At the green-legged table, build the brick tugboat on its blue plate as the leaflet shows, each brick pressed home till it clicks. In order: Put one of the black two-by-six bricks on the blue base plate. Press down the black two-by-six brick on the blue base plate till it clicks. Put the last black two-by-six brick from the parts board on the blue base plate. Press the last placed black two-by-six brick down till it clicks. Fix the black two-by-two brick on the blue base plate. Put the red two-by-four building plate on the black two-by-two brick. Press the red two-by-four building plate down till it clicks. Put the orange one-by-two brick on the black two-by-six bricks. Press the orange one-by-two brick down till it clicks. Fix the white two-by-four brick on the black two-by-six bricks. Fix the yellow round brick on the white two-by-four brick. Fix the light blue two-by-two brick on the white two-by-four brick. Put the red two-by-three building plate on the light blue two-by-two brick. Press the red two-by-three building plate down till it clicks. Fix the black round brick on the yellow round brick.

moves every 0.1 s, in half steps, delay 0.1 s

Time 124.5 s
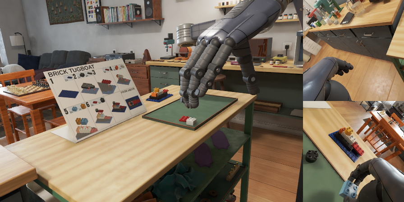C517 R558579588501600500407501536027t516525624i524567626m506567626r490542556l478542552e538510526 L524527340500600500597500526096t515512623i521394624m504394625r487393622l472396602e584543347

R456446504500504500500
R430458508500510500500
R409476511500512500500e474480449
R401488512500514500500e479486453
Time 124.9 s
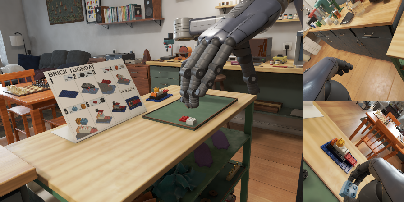C517 R545570589500600499409500541027t516525624i524567626m506567626r490542556l478542552e534503520 L524527340500600500597500526096t515512623i521394624m504394625r487393622l472396602e584543347

R401498512500516500500e481492452
R403506512502516500500e486502460
R403512512502516502500e489506465
R411520513502514502500e495510479
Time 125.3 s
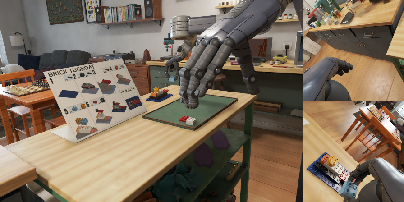C517 R522570592501600499414501551027t516525624i524567626m506567626r490542556l478542552e530501511 L524527340500600500597500526096t515512623i521394624m504394625r487393622l472396602e584543347

R425524511502510502500
R444524506500506500500
R466522503500502500500
R484508502
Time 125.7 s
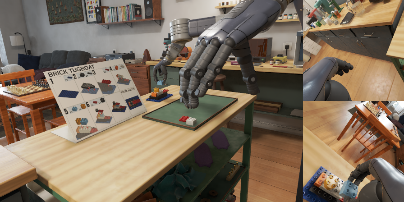C517 R507576594501600499418501557027t516525624i524567626m506567626r490542556l478542552e530504508 L524527340500600500597500526096t515512623i521394624m504394625r487393622l472396602e584543348

hold
hold
hold
hold
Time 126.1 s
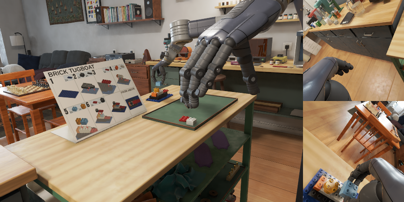C517 R505576594500600500418500557027t516525624i524567626m506567626r490542556l478542552e530506508 L524527340500600500597500526096t515512623i521394624m504394625r487393622l472396602e584543348

R504512499
R506522499500502500500
R504522499
R502516498
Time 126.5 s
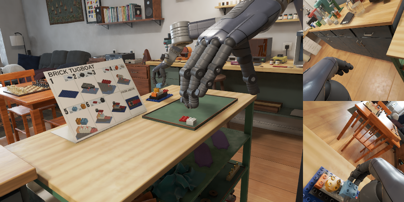C517 R506580594500600500418500558027t516525624i524567626m506567626r490542556l478542552e530507509 L524527340500600500597500526096t515512623i521394624m504394625r487393622l472396602e584543348

R499510494
R497506490
R499506492
R502508498
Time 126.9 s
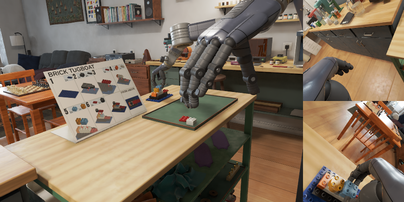C517 R505582593500600500418500557027t516525624i524567626m506567626r490542556l478542552e530509508 L524527340500600500597500526096t515512623i521394624m504394625r487393622l472396602e584543348

R502508500e500502502
R502508500e500500500
Re500502500
hold
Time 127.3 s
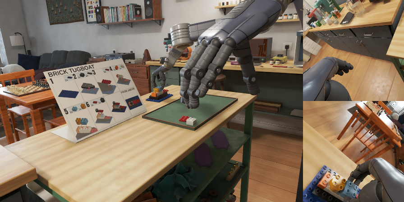C517 R505584593500600500418500558027t515525624i524567626m506567626r490542556l478542552e530510508 L524527340500600500597500526096t515512623i521394624m504394625r487393622l472396602e584543347

hold
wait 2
R504506499t501523493i498489496m500489496r500501500
R504510499t503531489i497484494m500485494
R504514499t503532488
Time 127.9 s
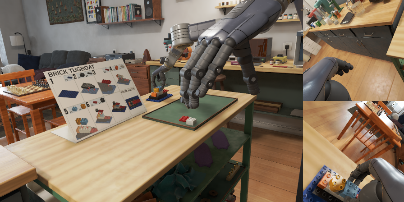C517 R505584593500600500418500557026t515525624i524566625m506566625r490542556l478542552e530510508 L524527340500600500597500526096t515512623i521394624m504394625r487393622l472396602e584543347

R502518500t503533488i498484495m499484494
R502524500t503532488r500500499
R504526499l500500499
R504526499
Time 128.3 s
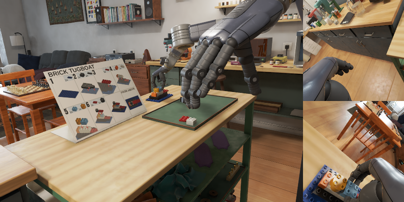C517 R505585593499600501418499558025t515525624i524566625m506566625r490543556l478542551e531511508 L524527339500600500597500526096t515512623i521394624m504394625r487393622l472396602e584543347

Rm500483493
R504518499
R504510499
R504504499
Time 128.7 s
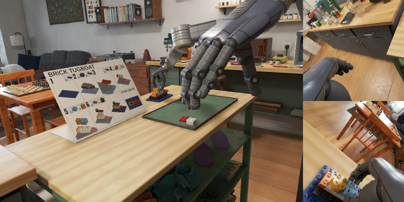C517 R505585593500600501418499558025t515525624i524566625m507566625r490543556l478542551e531511508 L524527339500600500597500526096t515512623i521394624m504394625r487393622l472396602e584543347

R504502499
R504502499
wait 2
R504500499t502517496i499492498m499491497
Rt499500500i500499500m500499500e500494498
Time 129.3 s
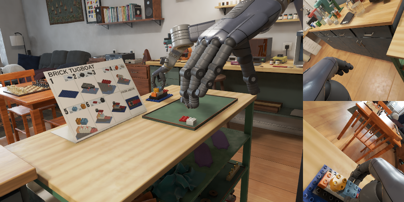C517 R505585593500600500418500558025t515525624i524566625m507566625r490543556l478542551e531511508 L524527340500600500597500526096t515512623i521394624m504394625r487393622l472396602e584543347

R502498500t500499500i500501500m500501500
R504494499t500498500i500503500m500503500
R504480497t500497500i500504500m500504500
R503464493t500493500i500508500m500508500r500499502l500499501
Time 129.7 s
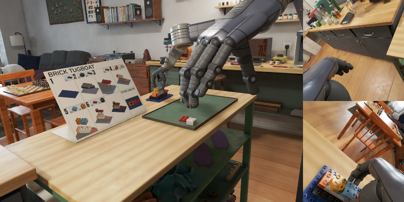C517 R505584593500600500418500558031t515522624i524568625m506569626r490543556l478542551e531510508 L524527340500600500597500526096t515512623i521394624m504394625r487393622l472396602e584543348

R508452469t500490500i500511500m500511500r500498506l501498505
R516450441500498500500t500493500r500499505l501499504e484466442
R520460416r500499503l501498504e485466421
R524476402500496500500r500500502l500499504e489474413
